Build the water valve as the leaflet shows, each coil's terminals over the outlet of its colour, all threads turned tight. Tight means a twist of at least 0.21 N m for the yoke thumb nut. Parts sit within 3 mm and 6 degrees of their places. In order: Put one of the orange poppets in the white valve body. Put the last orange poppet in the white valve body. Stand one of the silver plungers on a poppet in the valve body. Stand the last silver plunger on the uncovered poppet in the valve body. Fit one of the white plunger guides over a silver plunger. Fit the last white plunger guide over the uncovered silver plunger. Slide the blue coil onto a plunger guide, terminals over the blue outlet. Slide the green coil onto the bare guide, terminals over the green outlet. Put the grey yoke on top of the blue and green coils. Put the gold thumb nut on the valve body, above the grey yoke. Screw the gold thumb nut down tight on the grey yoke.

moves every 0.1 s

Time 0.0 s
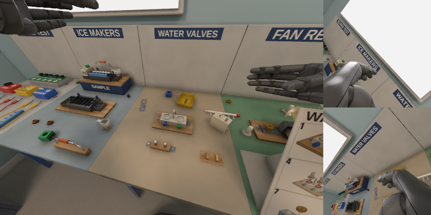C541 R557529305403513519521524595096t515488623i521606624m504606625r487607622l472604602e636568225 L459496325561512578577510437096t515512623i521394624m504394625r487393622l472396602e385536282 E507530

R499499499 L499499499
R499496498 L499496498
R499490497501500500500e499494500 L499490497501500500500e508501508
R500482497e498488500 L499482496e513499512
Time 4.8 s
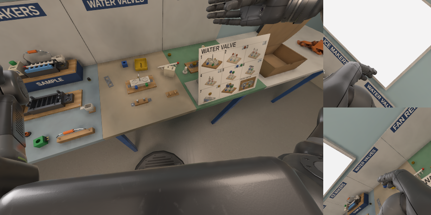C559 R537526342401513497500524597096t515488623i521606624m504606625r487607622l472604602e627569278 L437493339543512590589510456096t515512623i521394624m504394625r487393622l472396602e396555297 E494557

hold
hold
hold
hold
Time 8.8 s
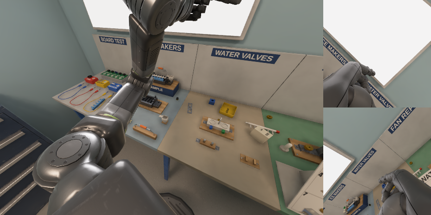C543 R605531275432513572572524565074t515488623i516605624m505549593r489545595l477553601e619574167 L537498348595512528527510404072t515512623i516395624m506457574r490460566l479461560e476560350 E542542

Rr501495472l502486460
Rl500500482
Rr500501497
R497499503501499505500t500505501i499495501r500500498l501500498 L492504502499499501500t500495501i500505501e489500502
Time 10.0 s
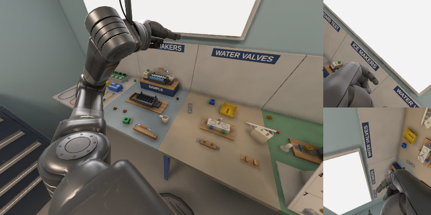C543 R600527286444446563521565573028t515517624i515575625m506543574r490540566l479539560e618587177 L508520359588525542542503409030t515485624i515423625m506457574r490460566l479461560e426562343 E542542

R502501506500497520500t500507500i500495500 L481514507498496502500t500499500i500502500m500499500r500499500l500499500
R501500507500497519500t500502500 L481513507498496502500t499500500i500502500e464498478
R500501507500497518500t500498500i500499500 L480513506498497502500t499506501i498493501m500500502r500500501l500500501e475505481
R500502506500497518500t501508498i501490498m500500499r500500499l500500499 L481513506498497502500e492520491
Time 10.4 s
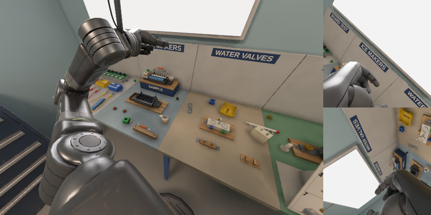C543 R601527289457434561501568574020t515522624i515571625m506543574r490540566l479539560e616591180 L500525361585528545546502411024t515481624i516428625m506456574r490459566l479460559e412562335 E542542

R502503506499497518500t500502500i500499500m500501500r501500500l500501500 L482514507498496503500
R503503507499496518500t501508499i501492499m500500499r500500499l500500499 L482514507498496502500
R503503507500496518500t499497501i499504501m500500501r500500501l500500501 L482513507498496502500
R503505508499495525500 L475518509497495503500
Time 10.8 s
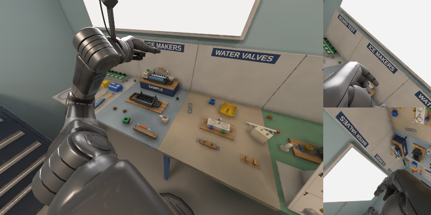C543 R602528292473425560479566573013t516527624i516566625m506543574r490540565l479539559e615594182 L492531364582531548550501414026t515482624i515425625m506457575r490459566l479460560e415576334 E542542

R504509511498494536500 L463526513496493504500e505545484
R504513515497492544500 L455534516494492505500e499548474
R504517516497490546500 L451537517494491505500e499546469
R505520516498490546500 L454538516495490505500
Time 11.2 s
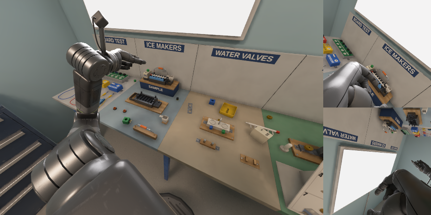C543 R605533298513423562437542565018t515523624i515570625m506543575r490540566l478539560e613598185 L473545371574540554559498420026t515482624i515425625m506457575r490459566l479460560e417595325 E542542

R506524516497490547500 L457543515495490505500
R505526516497490547500 L463546513494490506500
R503529515497490547500 L469551512494490506500
R500532515497490547500 L473554510494491505500e502532454
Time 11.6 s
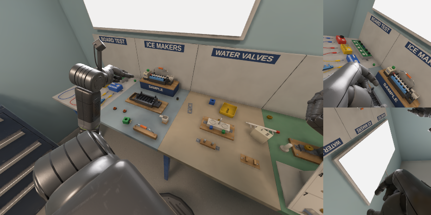C543 R608545305549448570416492553018t515523624i515570625m506543575r490540566l478539560e612601187 L456565377563550560570497429026t515482624i515425625m506457575r490459566l479460560e419612309 E542542

R498534515498491546500 L475556509495491505500e502528452
R496535515498491547500 L476556508495491505500e504524454
R495537515498492547500 L478557509495491505500e506519458
R492539514498493547500 L478557509495491505500e507515462
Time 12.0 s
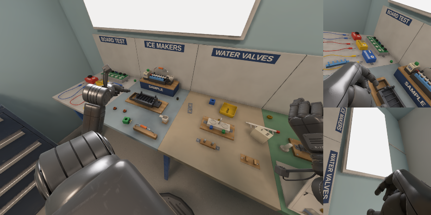C543 R607561312561490579433440544018t515523624i515570625m506543575r490540566l478539560e606608191 L445589381551559563579497438026t515482624i515425625m506457575r490459566l479460560e421622290 E542542

R489541513498493547500 L478558508494491505500e508512466
R486541512499494546500 L479555508495491505500e509510473
R484542511499496547500 L481552508495491505500e510508478
R481544509499498548500 L484548507495492505500e510507484
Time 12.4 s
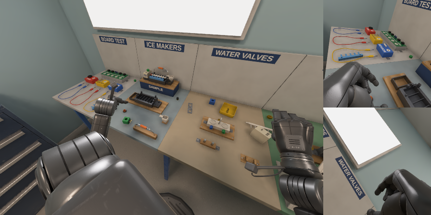C543 R601581317546530583483411542018t515523624i515570625m506543575r490540566l478539560e594620196 L436613384539567563586498449026t515482624i515425625m506457575r490459566l479460560e424627278 E542542

R478544507499499548500 L487541505496494504500e509505487
R475545506498500548500 L491534503498496502500e507505489
R472544504498502547500 L495526502e506503490
R469545501497504547500e456516505 L498517501e504502493
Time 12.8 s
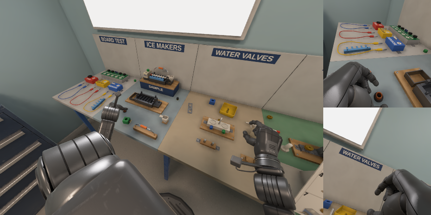C543 R588601320515554583544422544018t515523624i515570625m506543575r490540566l478539560e573631200 L431629386533570563589500454026t515482624i515425625m506457575r490459566l479460560e427629273 E542542

R467545499496506547500e471509501 L500507500
R466544497496508546500e482505499
R464543494495510544500e487503499
R466537493494511538500e492502500
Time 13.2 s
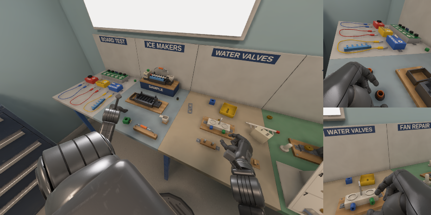C543 R572619318485559579587469539018t515523624i515570625m506543575r490540566l478539560e564634199 L431631386533570563589500454026t515482624i515425625m506457575r490459566l479460560e428629272 E542542

R472529492494510530500e495501501
R482519494496507520500e498501501
R492509497498503509500e500501501
Re501500501
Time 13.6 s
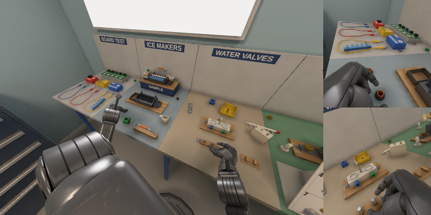C543 R563628316476557578595499530018t515523624i515570625m506543575r490540566l478539560e562634199 L431631386533570563589500454026t515482624i515425625m506457575r490459566l479460560e428629272 E542542

L501498500
hold
hold
hold
R503499501
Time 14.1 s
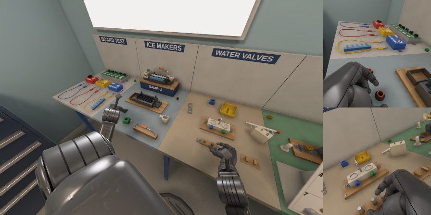C543 R563628316475558578595499531018t515523624i515570625m506543575r490540566l478539560e562634200 L431630386533570563589500454026t515482624i515425625m506457575r490459566l479460560e428629272 E542542

L502498500
R503500500500500501500
hold
R501500500
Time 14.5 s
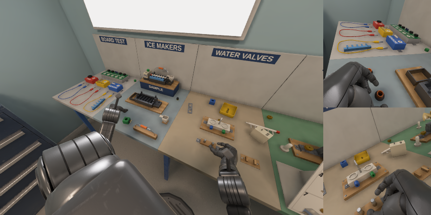C543 R564628316475557578595500531018t515523624i515570625m506543575r490540566l478539560e563634200 L431630386533570563589500454026t515482624i515425625m506457575r490459566l479460560e428629272 E542542

hold
L501500501t500497500i500502500
L499503503t500494500i500504500
L497505505
L496506506500500501500t500496500i500504500
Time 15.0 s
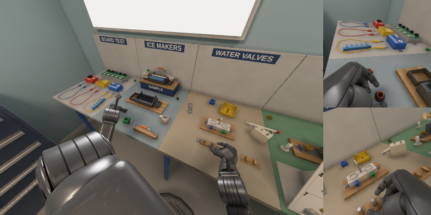C543 R564628316475557578595500531018t515523624i515570625m506543575r490540566l478539560e563634200 L430632387533570563589500454019t515477624i515428625m506457575r490459566l479460560e428629272 E542542

L496507507t500497500
L497511507t501485496i502515496m500500498r500500498l500500498
L498513508t500499500i500501500m500499500r500501500l500501500
L501513507t501488497i502511497m500500498r500500499l500500499
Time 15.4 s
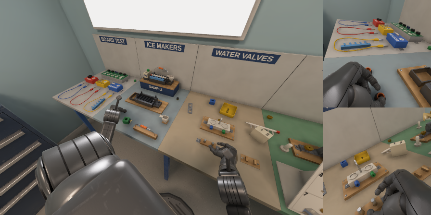C543 R564628316475557578595500531018t515523624i515570625m506543575r490540566l478539560e563634200 L428637390532571563589500454008t515469623i516436624m506456574r490460565l479461559e429629273 E542542

L502511505t499508502i499494502m500500501r500500501l500500501
L503506502
L502502500t499509502i498492502
Li499497501
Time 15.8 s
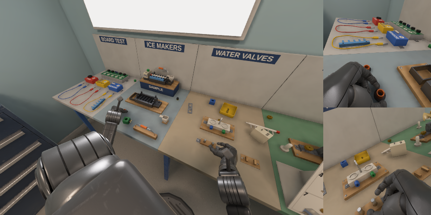C543 R564628316475557578595500531018t515523624i515570625m506543575r490540566l478539560e563634200 L429639391532571563589500454015t515474624i515432625m506457574r490460566l478461559e430630274 E542542

hold
Lt501500500
Lt500493500i500506500
hold
Lt500494500i501506500
Lt500495500i501506500
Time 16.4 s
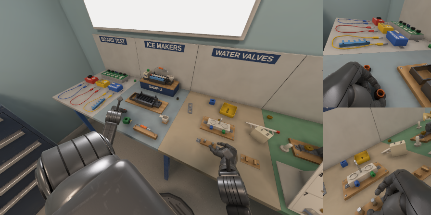C543 R564628316475557578595500531018t515523624i515570625m506543575r490540566l478539560e563634200 L429639391532571563589500454008t515469625i515436626m506457574r490460566l478461559e430630274 E542542

Lt500495500i501506500
Lt500495500i500506500
Lt500495498i500506498
Lt501490496i502511496m500500497r500500498l501500498
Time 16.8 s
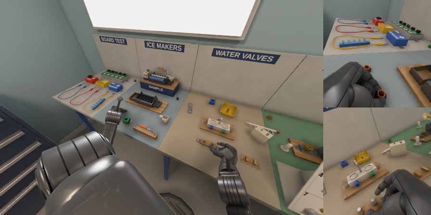C543 R564628316475557578595500531018t515523624i515570625m506543575r490540566l478539560e563634200 L429639391532571563589500454005t515468625i515439627m506457574r490460566l478461559e430630274 E542542

Lt502485495i503515494r500500497
Li502513495m500500497l501500497
L501498500t501484495i502514495m500500497r500500497
L501495500t501485495m500500497r500500497l501500498
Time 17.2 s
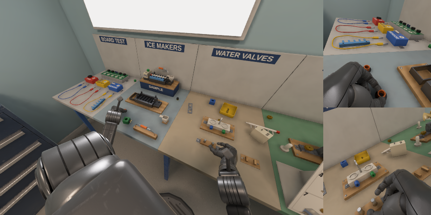C543 R564628316475557578595500531018t515523624i515570625m506543575r490540566l478539560e563634200 L429639391532571563589500454004t515467624i516440626m506456571r490460563l479461557e430630274 E542542

L501492500m500500497l500500498
L501489500m500500497r500500497l500500498
L505481499499502500500e491495506
L511470498499505500500m500500497r499500497l500499498e485493509
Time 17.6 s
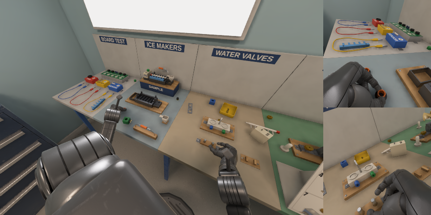C543 R564628316475557578595500531018t515523624i515570625m506543575r490540566l478539560e563634200 L429636391532571563589500454003t515466624i516440626m507456568r491460560l479461554e428629275 E542542

L518458497500508500500e482490513
L523447496500511500500i502515495m500500497r500499498l500499498e481487519
L528441495500513501500e481484526
L533442494500514500500e483483531
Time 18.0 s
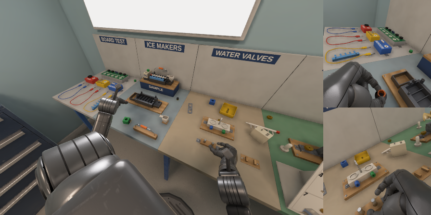C543 R564628316475557578595500531018t515523624i515570625m506543575r490540566l478539560e563634200 L438614389541571557581500441003t515466624i515440626m507456564r490459557l478459552e421624283 E542542

L540451492500515500500m500499499r499499499l500499499e488485531
L549461490500515500500e495488530
L558474488500515500500e501491527
L563487487500515500500r500498499e506495523
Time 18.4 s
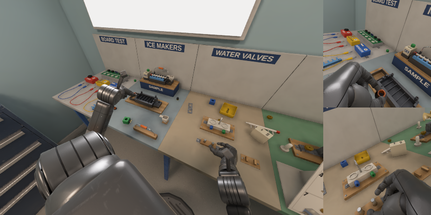C543 R564628316475557578595500531018t515523624i515570625m506543575r490540566l478539560e563634200 L458598384552571547567500426004t515466624i515440626m507455563r490458556l478458551e418618295 E542542

L565496486499514500500e510498520
L565499486500513499500e514499521
L565499487500513499500e517499523
L565499487500514500500e520499525
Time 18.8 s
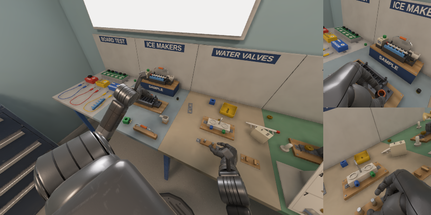C543 R564628316475557578595500530018t515523624i515570625m506543575r490540566l478539560e562634200 L481597379559571538554500416004t515466624i515440626m507455563r490457556l478458551e423618304 E542542

L566499486500514500500e525498526
L566500486500513500500e530499524
L565499487500513499500e534500522
L565499486500514499500
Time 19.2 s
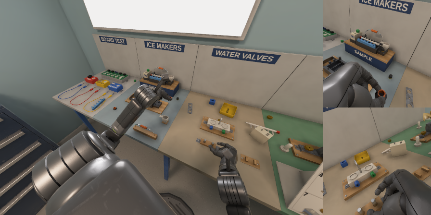C543 R564628316475557578595500530018t515523624i515570625m506543575r490540566l478539560e562634200 L508597373565571526537500407004t515466624i515440626m507455563r490457556l478458551e435617315 E542542

L565500486499514500500
L565499486500513500500
L566499486500513499500
L566500486500514499500
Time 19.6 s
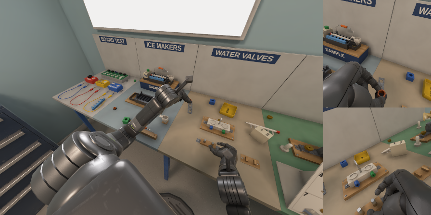C543 R563628316475558578595500530018t515523624i515570625m506543575r490540566l478539560e562634200 L539597366569571511516500401004t515466624i515440626m507455563r490457556l478458551e454618321 E542542

L564505486500514500500e539498505
L562514487500515500500e533499501
L554527488500515499500e522503495
L542539491500513499500e509508490
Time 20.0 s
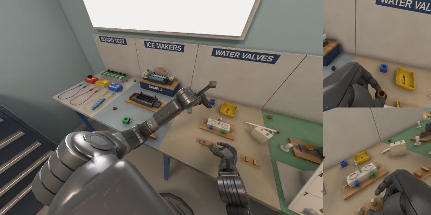C543 R563628316475558578595500530018t515523624i515570625m506543575r490540566l478539560e562634200 L561601361570572498497500400004t515466624i515440626m507455563r490457556l478458551e468617322 E542542

L530545493499512499500
L520543496499510499500
L513537498500507499500
R500499499 L508530498
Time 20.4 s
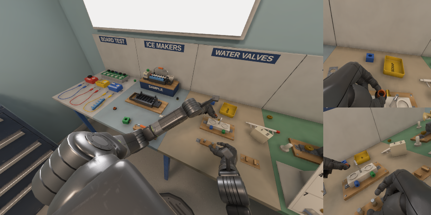C543 R563628316475557578595500531018t515523624i515570625m506543575r490540566l478539560e562634200 L574620358569571486480499402004t515466624i515440626m507455563r490457556l478458551e468620318 E542542

L504519498500501500500
L501508499
hold
hold
hold
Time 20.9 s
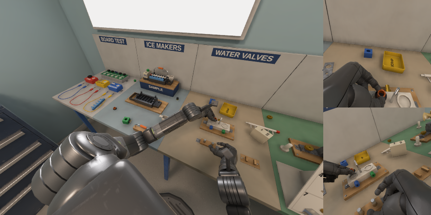C543 R563628316475557578595500531018t515523624i515570625m506543575r490540566l478539560e562634200 L575626358569571485479499402004t515466624i515440626m507455563r490457556l478458551e467622316 E542542

hold
hold
Lt500487496i503516494
L500499499
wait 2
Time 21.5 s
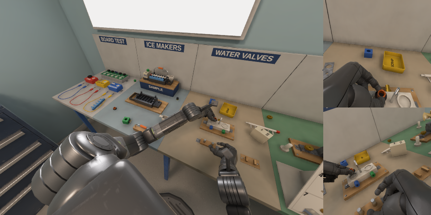C543 R563628316475557578595500531018t515523624i515570625m506543575r490540566l478539560e562634200 L575626358569571485479499402004t514467624i516440626m507455563r490457556l478458551e467622316 E542542

hold
L498501499501500500500
L497502500502500501500
L498503500502500501500
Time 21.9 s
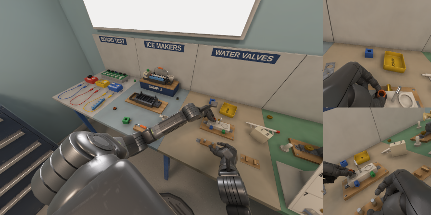C543 R563628316475557578595500531018t515523624i515570625m506543575r490540566l478539560e562634200 L574626358568572486480501402004t514467624i516440626m507455563r490457556l478458551e466622316 E542542

L500503499
L500505499
L501505499
L501505499
